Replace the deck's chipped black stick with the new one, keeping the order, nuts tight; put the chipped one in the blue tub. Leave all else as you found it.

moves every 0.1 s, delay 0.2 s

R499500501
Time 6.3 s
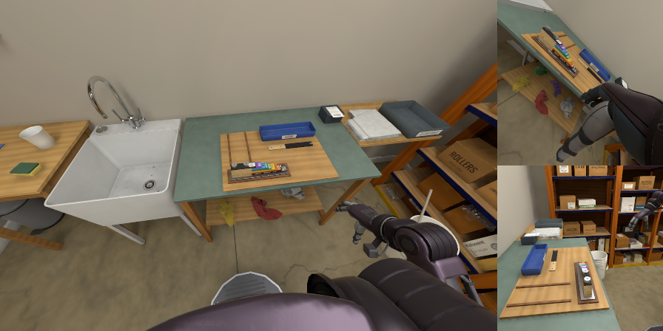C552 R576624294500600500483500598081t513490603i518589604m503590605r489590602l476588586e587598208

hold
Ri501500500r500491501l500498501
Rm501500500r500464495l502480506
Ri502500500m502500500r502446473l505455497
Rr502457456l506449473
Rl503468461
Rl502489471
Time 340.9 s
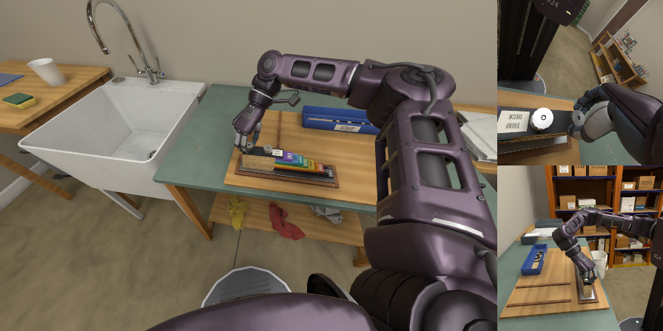C552 R502583338500600499430500428023t512522605i520557605m506556605r492534555l482533550e567535315

R499499499500516500500t501513497i499496499m500495498r500500497l500500498
R499500499500529500500t502516495i499494498m499494497l501500498e522493489
R499500499500543500500t501512496i500496499l501501498
R499499499500552500500t501511497m499494498r500500498l501501498
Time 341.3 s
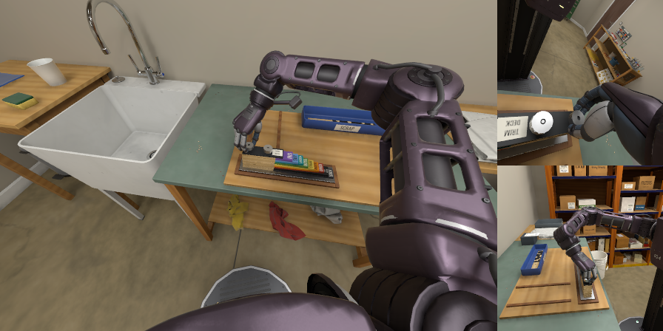C552 R502583338500600500422500437021t512522605i520556605m506556605r492534554l482533549e570534314

R499499499500553500500i500495499m500493498r500500498e521472479
R499499499500549500500t502513497i499494499m500492498r500500498l500500498
R499499499500542500500t502514496i499493498m500491497r500500498l500500498
R499499499500536500500r500500498
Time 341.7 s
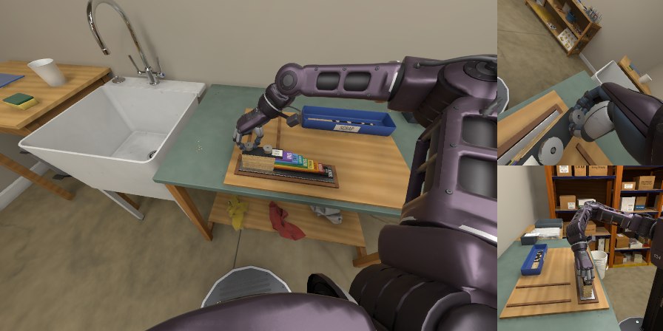C552 R502584338501600500401501510019t512524604i520555605m505556605r492534551l483533546e580523305

R499499499500533500500r500500498l500500498e484466490
R499500498500534500500r500501498l500501498e490484496
R499500499500536500500e498504504
R500499500500537500500e499515510
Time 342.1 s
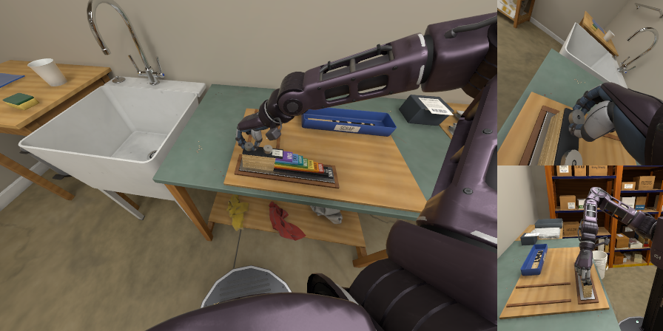C552 R502584338501600500416501554019t512524604i520555605m505556605r492534549l482533544e577511301

R500499500500543500500
R500499500500551500500t504514496r499501499l500501500
R499499500501556500500e454486512
R499500499500557500500e439473504
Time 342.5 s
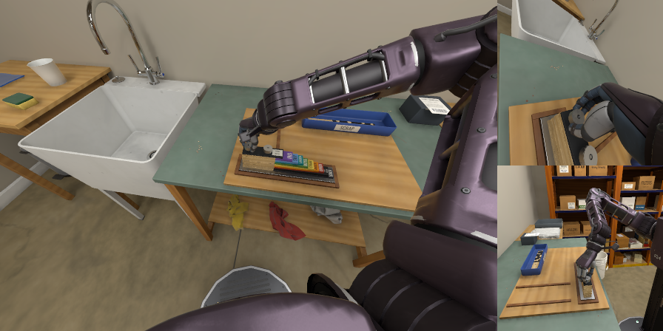C552 R502583338500600499457501590019t512524604i521556605m505556605r492535548l482534543e573513304

R499499499500558499500e431466495
R500499500501558499500e433475491
R500499500501558499500e443488493
R501499499500556500500t500515496m500494498r500501500e451496494
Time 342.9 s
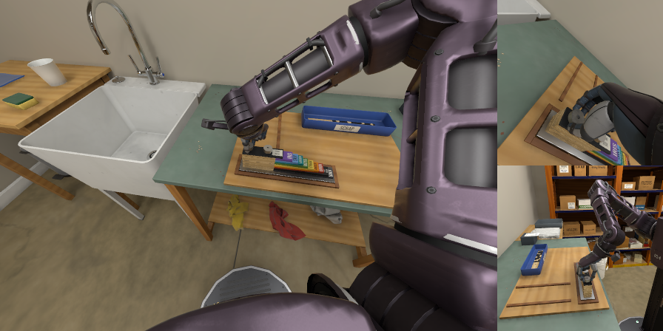C552 R502584338500600499547501588019t514524604i521555605m505554605r491535547l482535543e543501305

R500499499500540500500
R500499499500517500500
R501499499500504500500
hold
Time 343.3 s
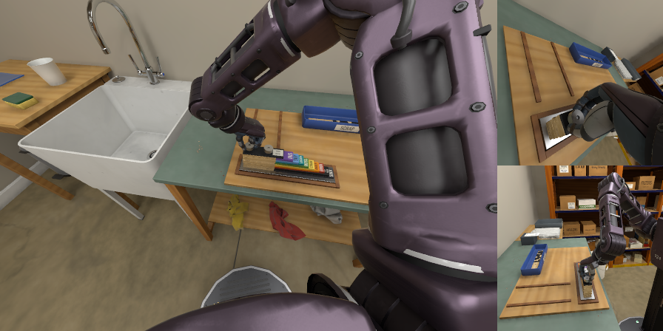C552 R502583338500600500592500540019t513523604i521555605m505555605r491536547l482535543e530500304

R500499499500500500500
hold
hold
hold
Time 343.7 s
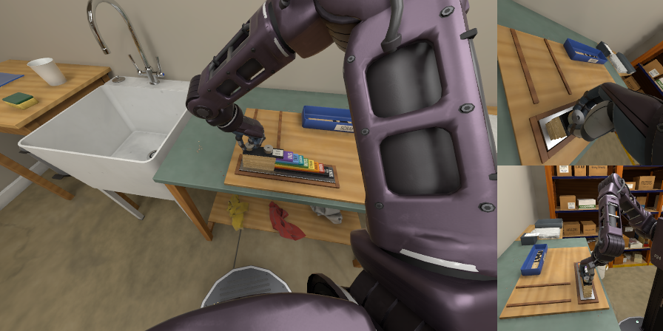C552 R502583338500600500592500538019t512523605i521555605m505555605r491536547l482535543e529501304

hold
R500499499500500500500
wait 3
R500499499500498500500t501510497i499496499m500496498
R501499499500495500500t500502500i500499500m500499500
R500499499501488500500t500498500i500502500m500502500
R500498498501478500500t500497500i500504500m500504500
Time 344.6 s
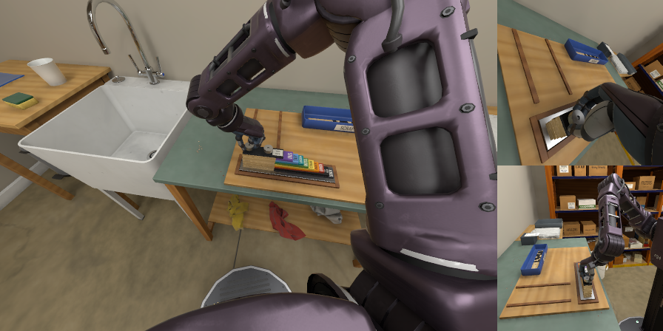C552 R502583338500600499592500540020t512523605i521555605m505555605r491536547l482535543e530501304

R500498499500464500500t500497500i500504500m500504500
R500499499499450500500m500503500e539497500
R500500498499445500500t500498500i500501500m500502500r500499502l500499502e552504503
R500500498500443501500r500498503e563517506
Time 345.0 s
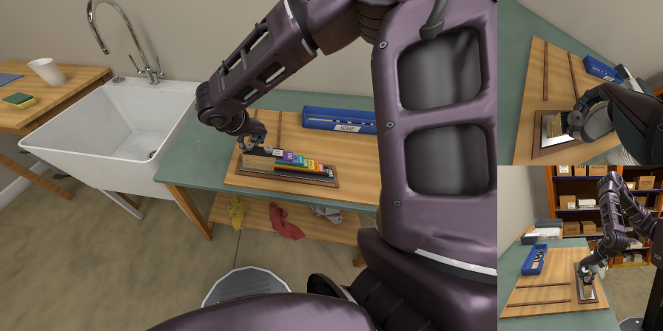C552 R502583338501600500568500574027t513519605i521559605m505559605r491536547l482535543e535498303

R499500499500444501500r500497504l501498504e572534508
R499500499500444501500i499501501r500499505l500499503e573546505
R500500500500445501500l500500503
R500500500500446500500r500501503l500500502
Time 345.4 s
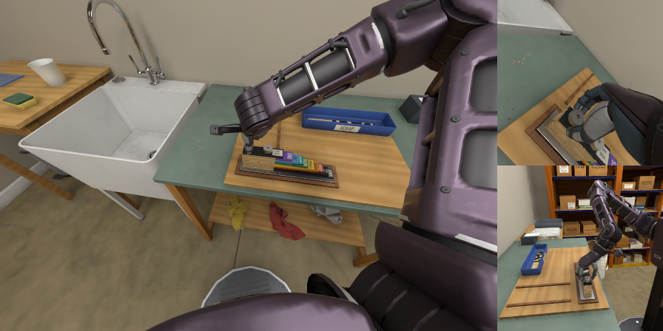C552 R502583338500600499490501600029t513518605i521559605m505560605r491534551l482534546e560505305

R499499500500451500500t500501500r500500502
R499499500500457501500e518517497
R499500501500460501500l501500501
R500500501500459500500
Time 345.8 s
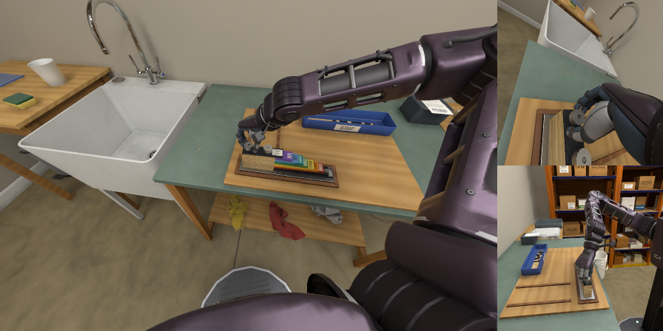C552 R502583338501600499425501566030t513518605i520560606m505560605r491534555l482533549e579516303

R499500501500458500500
R499500499500455501500l500499501
R499500499500448501500
R499500499500444500500e472520521
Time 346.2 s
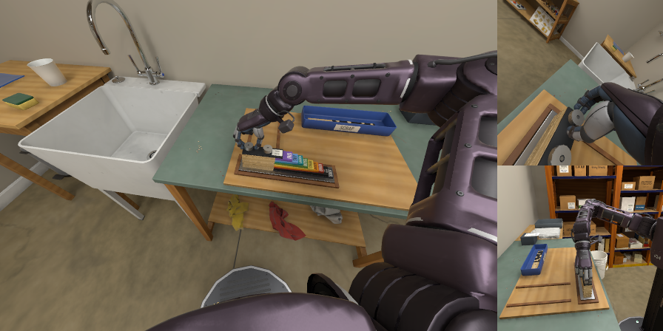C552 R502583338501600499401501512029t513519605i520560606m505560605r491534555l482533549e582527305

R498500499500443500500e462508521
R498500499500453501500e466500515
R499500499500475501500
R500500499501493499500
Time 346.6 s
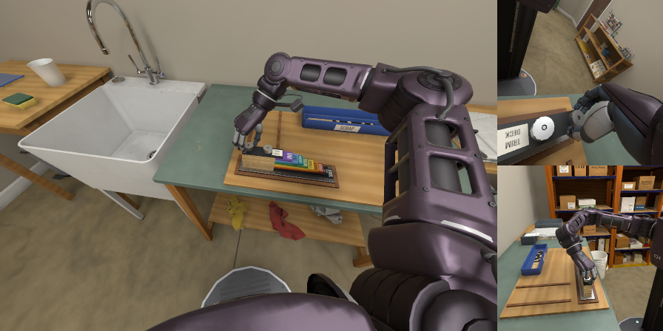C552 R502583338500600499426499432029t513519605i520560606m505560605r491534555l482532550e568535315

hold
hold
Rt500506500i500494500m500495500
R499500499500501500500
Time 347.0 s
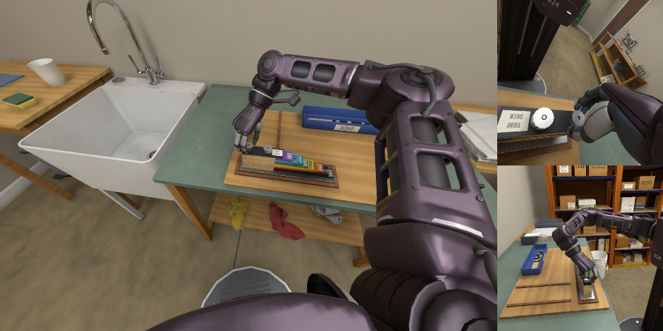C552 R502583338500600500431500428029t513519605i520560606m505560605r491534555l482532550e566535316

R499500498500502500500m500495500
R499499498500504500500t500504499i500497499m500499499
R499499499501511500500t501510497i499496498m500497498r500500498l500501498
R499500499501521500500t502516495i499494498m500495498l501500498
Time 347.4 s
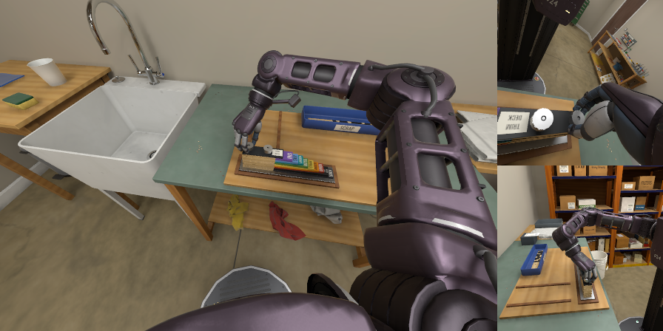C552 R502583338500600499429500430021t512522605i520555606m505556605r491534555l482532550e567535315

R499499499500536500500i499493498m500494498r500500497l501500498e526490486
R499499499500549500500i499492498m500494498l501501498
R499499499500553500500r500500498l501500498e527477478
R499499499500553500500t502514496m500493498r500500498l500500498
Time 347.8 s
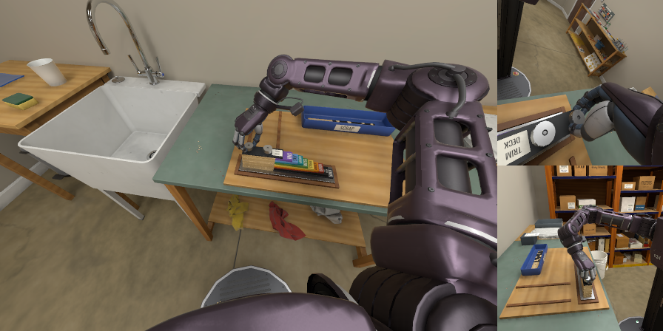C552 R502584338501600500407500463019t512524604i520555605m505556605r492534553l482533548e574533312

R498499499500546500500r500500498l500500498
R498499499500539501500e492459486
R499499499500535500500r500500498l500501498e486462489
R499499499500535500500e489478494
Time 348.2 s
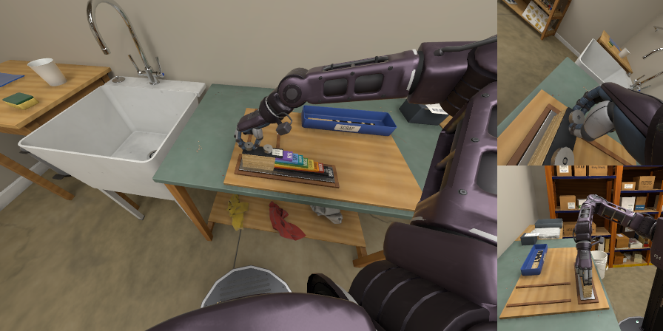C552 R502583338501600500405501532019t512524604i520555605m505556605r492534550l482533545e581521304

R499500499500536500500e496499502
R500499500500538500500t503514496r500501499l500501499e499513509
R500499500500542500500e491513513
R500499500500549500500
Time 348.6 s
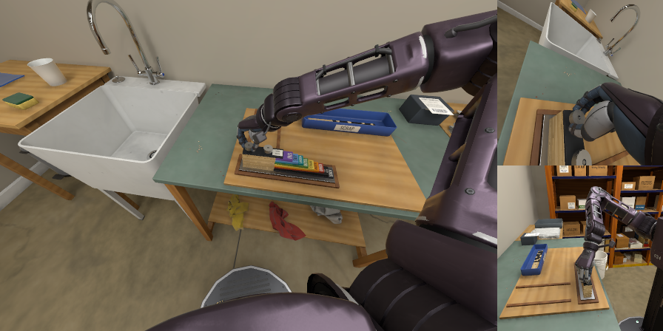C552 R502584338501600499433501575019t512524604i520555605m505556605r492534549l482534544e577512302

R499499500500556500500e457486513
R499499499500558500500r500501499e443474507
R499499499501557499500e432465496
R500499499501557499500e429466488
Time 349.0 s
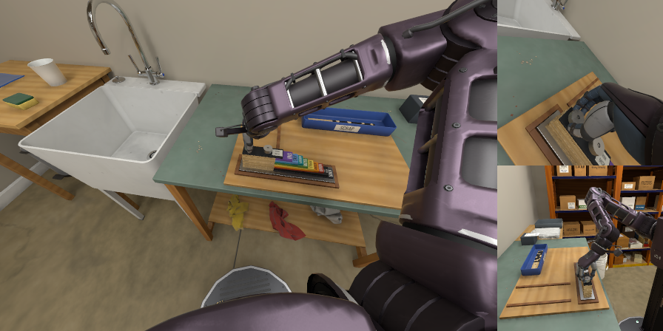C552 R502584338500600499501501600019t513524604i520555605m505555605r492534548l482535543e567512307

R501499500501557499500e440482491
R501499500500557500500e449494495
R501499499500546500500e461498495
R500499499500524500500
